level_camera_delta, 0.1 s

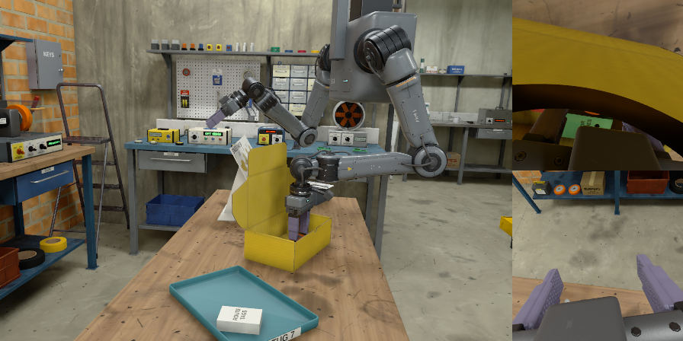R -169 144 1565, -76 64 -9, -12 0 99, 94. L 146 446 1224, 1 100 0, 53 0 85, 64. Base. Camera 482, 1 20 98, 100 -3 0

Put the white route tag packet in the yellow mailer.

L499455498500500500515 B500500500
